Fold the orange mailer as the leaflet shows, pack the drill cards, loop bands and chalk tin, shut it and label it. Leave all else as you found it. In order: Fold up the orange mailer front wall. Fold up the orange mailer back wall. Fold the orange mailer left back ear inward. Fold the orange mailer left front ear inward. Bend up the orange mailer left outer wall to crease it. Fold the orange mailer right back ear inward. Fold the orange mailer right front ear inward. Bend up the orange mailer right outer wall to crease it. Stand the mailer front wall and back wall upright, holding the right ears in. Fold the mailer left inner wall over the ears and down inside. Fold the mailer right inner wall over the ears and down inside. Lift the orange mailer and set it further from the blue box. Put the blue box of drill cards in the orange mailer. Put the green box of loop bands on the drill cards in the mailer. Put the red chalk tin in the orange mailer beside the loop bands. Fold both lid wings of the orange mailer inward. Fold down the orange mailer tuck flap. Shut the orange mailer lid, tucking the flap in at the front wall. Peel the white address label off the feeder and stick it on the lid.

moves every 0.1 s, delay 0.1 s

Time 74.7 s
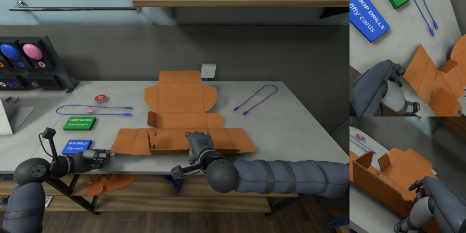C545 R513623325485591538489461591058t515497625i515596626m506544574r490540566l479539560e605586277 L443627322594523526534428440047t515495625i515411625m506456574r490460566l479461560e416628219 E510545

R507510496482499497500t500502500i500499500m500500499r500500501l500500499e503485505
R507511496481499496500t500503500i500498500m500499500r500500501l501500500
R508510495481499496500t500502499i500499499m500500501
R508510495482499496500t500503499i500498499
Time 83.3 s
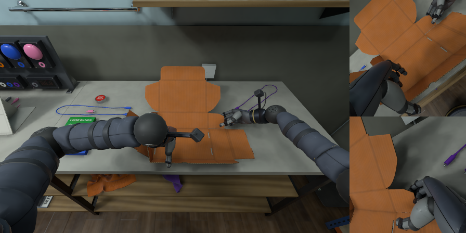C545 R554633369411543486506541591044t515507624i515586625m506544574r490540566l479539559e605588275 L497617317505599485485486402054t515500625i515406625m506456574r490460566l478461560e413589307 E510545

L500541499
L500535500
Rl500501501 L500527500
L500515500
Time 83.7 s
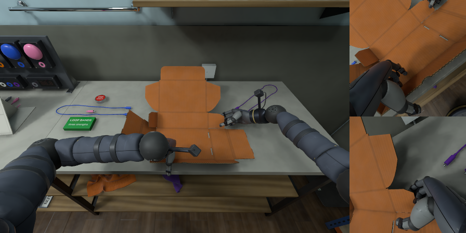C545 R554633369411543486506541591044t515507624i515586625m506544574r490540566l479539559e605588275 L496634317504599485486485402054t515500625i515406625m506456574r490460566l478461560e410596302 E510545

R500502500 Li501498500
hold
R500503502499500500500 Li502498500
hold
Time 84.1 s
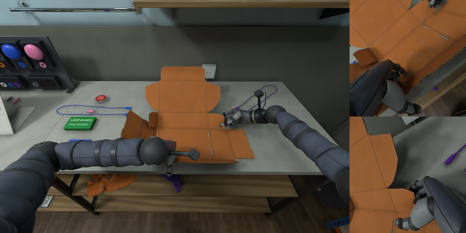C545 R554633370411543486506541591044t515507624i515586625m506544574r490540566l479539560e605588276 L497635318506599488485489402053t515500625i514407625m506456574r490460566l478461560e410597302 E510545

Li502497500
Re497508498
Re493515496
Rl500499500e491517496
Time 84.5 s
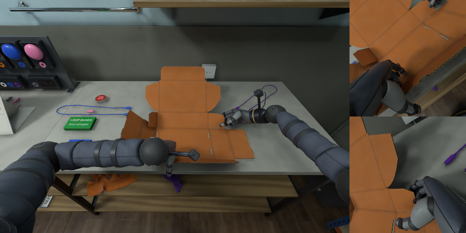C545 R554633370411544486506541591044t515507624i515586625m506544574r490540566l479539560e605589276 L497635318506599489486490402054t515500625i514407625m506456574r490460566l478461560e410597302 E510545

Re489517497 Li503497501
Re488517497
Re487516497 Li503496500
Re486516498
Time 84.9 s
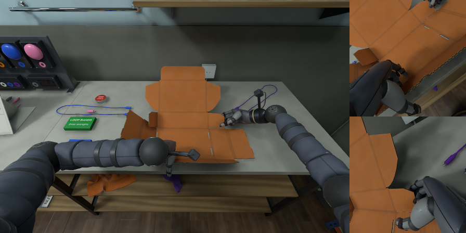C545 R554633370411544486506541591044t515507624i515586625m506544574r490540566l479539560e601596275 L497635318506599489486490402053t515500625i515407626m506456574r490460566l478461560e410597302 E510545

Re484515499 Li503495499
Rl500501500e483514499
Re483513500
Re482512501
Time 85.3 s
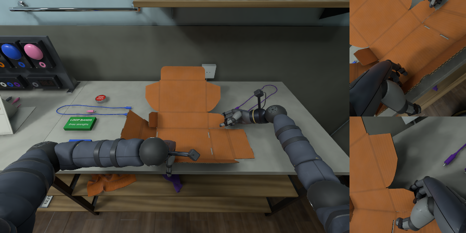C545 R554633370411543486506541591044t515507624i515586625m506544574r490540566l479539559e594602274 L497635318506599489486490402054t515500625i515407626m506456574r490460566l478461560e410597301 E510545

Rl499500501e480511502 Li502495500
Re484508502
hold
Li502494499
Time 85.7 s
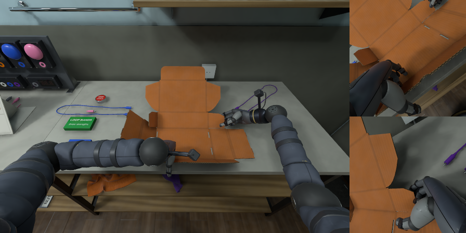C545 R554632370411543486506542591044t515507624i515586625m506544574r490540566l478539560e587607275 L497635318506599489486490402054t515500625i515407626m506456574r490460566l478461560e410597302 E510545

hold
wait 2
R502502499500500501500
R503500494501501500500t500501500
R504491485504500497500
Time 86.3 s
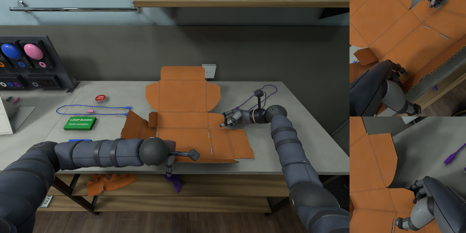C545 R554632369411543486506541591044t515507624i515586625m506544574r490540566l478539560e587607274 L497635318506599489486490402054t515500625i515406626m506456574r490460566l478461560e410597302 E510545

R502480477508499494500t499500500i500499500l501500500 Li503494499
R496478474510499491500t500501500
R488483474511499488500t500499500i500498500 Li503493499
R477487476511498487500t500505500i500493500m500500499r500500499l500500499
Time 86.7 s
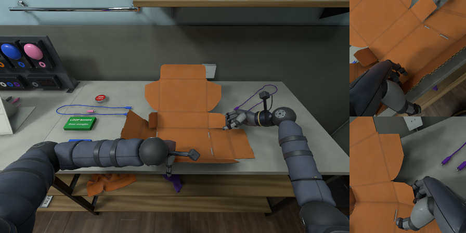C545 R555626360416553491509531595043t515507624i515587625m506544574r490540566l479539560e592614263 L497635318506599489486490402054t515500625i515407625m506456574r490460566l478461560e410597302 E510545

R468490479510498487500t501511500i501487500m500500497r500500497l500500497
R462496484509499487500t501517499i502482499
R459503490509500487500t500497500i500503500m500500501r500500501l500500501
R459512501510498489500i499510500l500500502
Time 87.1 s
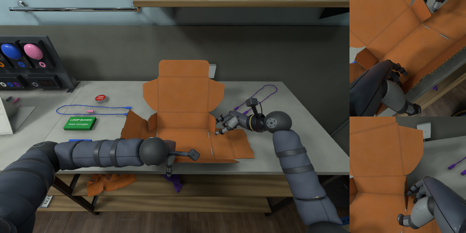C545 R543622351429570500513514598027t516518624i516575625m506544572r490540564l479539558e592618255 L497635318506599489486489402054t515500625i515406625m506456574r490460566l478461560e410597302 E510545

R464517508509497492500i499514500
R487507506501499497500i500508500m500500501
R512493501494501503500i500505500
R533487501490502509500 L501509500496501501500
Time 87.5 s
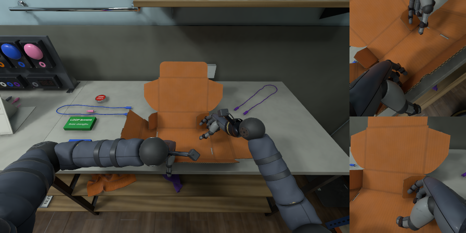C545 R529627351438578506512501599041t515510625i515586625m506544574r490540566l479539560e586621256 L497635318506599489486489402054t515500625i515406625m506456574r490460566l478461560e410597302 E510545

R542491504489501512500t500499500 Li502493499
R544499512489500514500i500498500
R538505519489500514500t500497500i500499500
R519508523489501513500
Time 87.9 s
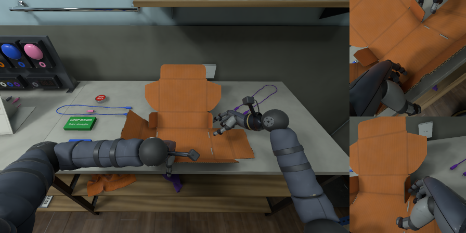C545 R545622352426567496512519597043t515508624i515589625m506544574r490540566l479539560e593617258 L497635318506599489486490402054t515500625i515406625m506456574r490460566l478461560e410597302 E510545

R501510525489501511500t500495500i500502500
R491511525489500510500
R490511525489501510500t500496500i500503500 Li502494500
R491512525489501510500t500496500i500504500
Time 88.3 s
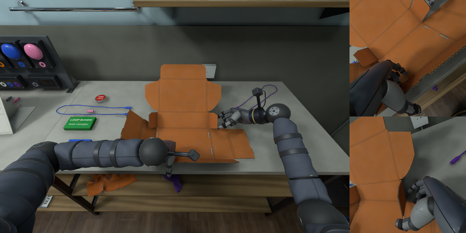C545 R548625362415551487507536593048t515504625i515590625m506544574r490540566l479539560e589612268 L497635318506599489485490402054t515500625i515406625m506456574r490460566l478461560e410597301 E510545

R490511523490501509500
R484505515494501506500
R480500504500501503500 Li503494499
R485495492508500501500t498503500
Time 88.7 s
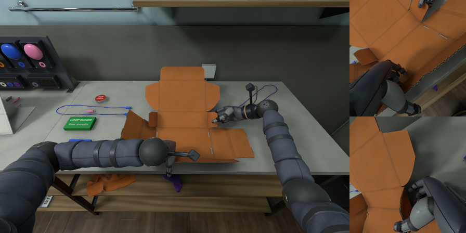C545 R542627370409537481502549587057t517497624i515594625m506544574r490540566l479539560e582606278 L497635318506599489485490402054t515500625i515406626m506456574r490460566l478461560e410597301 E510545

R495491484515500500500
R500491480518500500500t498503500
R500494482517500500500t500501500 Li503494499
R500498494507500501500t500499500i501499501
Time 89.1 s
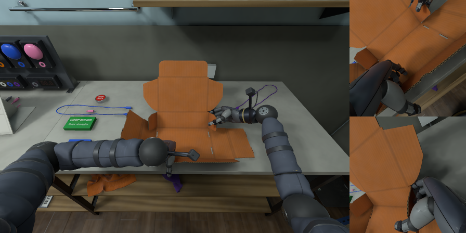C545 R538623364409539489502532595054t515500624i515595625m506544574r490540566l479539560e583615268 L497635318506599489485490402054t515500625i515406626m506456574r490460566l478461560e410597301 E510545

R503502506496500501500
R513505514490500500500 Li502495499
R523508512489500500500t501505500i500496500 Li502496499
R523510493495500499500t501513500i500489500
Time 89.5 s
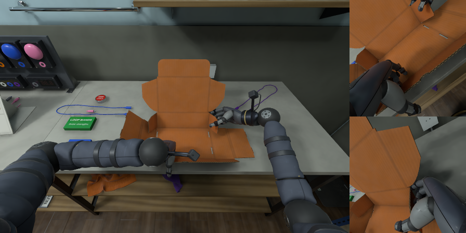C545 R541623364409539489502532595055t515499624i515594626m506544574r490540566l479539560e584615268 L497635318506599489485490402055t515500625i515405626m506456574r490460566l478461560e410597301 E510545

R517511471502501497500t500513500
R512510459505501495500t500512500i500490500
R510508457507501494500t500501500i500499500
R505507457509501495500t500507499i500493499m500500499r500500499l500500499
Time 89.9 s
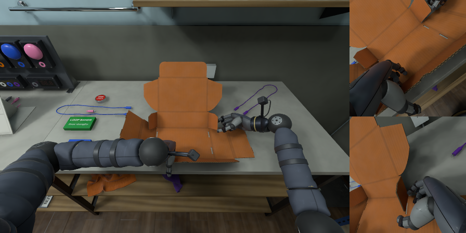C545 R548627354410543490504532595035t515513624i515582626m506544574r490540566l479539560e589618258 L497635318506599489485490402054t515500625i515405625m506456574r490460566l478461560e410597301 E510545

R500506459512501496500t500502500i500495500m500500501r499500500l501500500
R501505469516501497500t500503500m500500501
R506504481518501498500t500505500i500494500m500500499
R521503492517502499500t500501501i500499500m500500499
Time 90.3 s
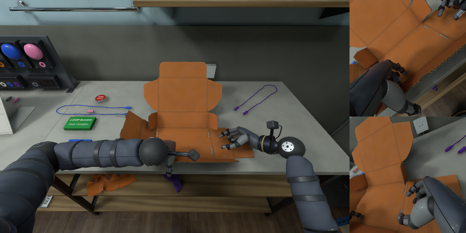C545 R550629337413550501509514599028t515517624i515577626m506543575r490540566l479539559e592626236 L497635318506599489485490402055t515500625i515405625m506456574r490460566l478461560e410597301 E510545

R535502496516502499500r501500500 Li502497500
R538503488514501497500t500498500m500500501e502500475
R532503477514501496500
R516503468514500494500 Li502496500
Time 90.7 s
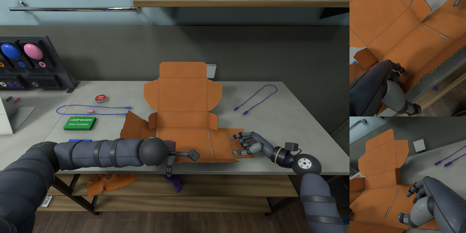C545 R562630333416551515511489599027t515518625i515575626m506543574r490540566l479539560e592627224 L497635318506599489485490402054t515500625i515406625m506456574r490460566l478461560e410597301 E510545

R500503465514500493500
R484501472513500494500 L500509500
R475498482512500495500
R472495492511500496500
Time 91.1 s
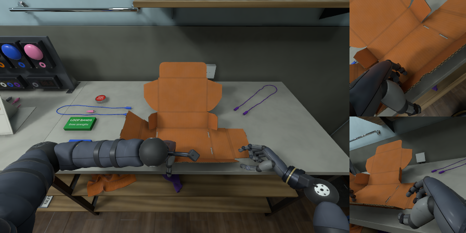C545 R563631319421555527510467594027t515518624i515576626m506543574r491540566l479539560e587629208 L497635318506599489485490402054t515500625i515405625m506456574r490460566l478461560e410597301 E510545

R474493501509500496500
R483487516501498496500
R492482530492497496500 Li502497500
R489480535488496494500e520498554
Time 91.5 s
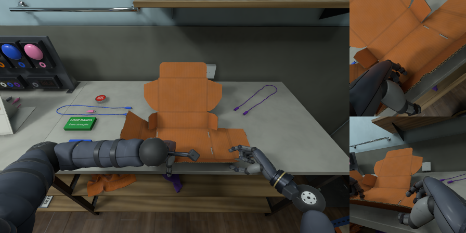C545 R553627319424557533506456590027t515518624i515576626m506543574r491540566l479539560e582630206 L497635318506599489485490402054t515500625i515405625m506456574r490460566l478461560e410597302 E510545

R479482533487495493500t500501500e511497557
R466487525489494493500
R458495515490494493500t502503500
R457504501491495494500
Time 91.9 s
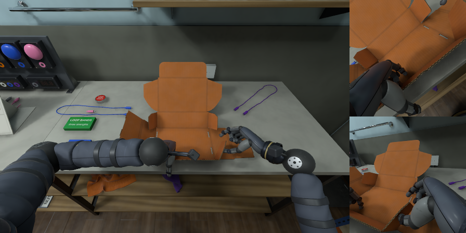C545 R544620331428568516496473596029t513516624i515576626m506543574r491540566l479539560e587629229 L497635318506599489485490402054t515500625i515407625m506456574r490460566l478461560e410597301 E510545

R462509489493495495500t503503500 Li503496500
R475500481
R490487479501499499500
R505479486 Li502496500
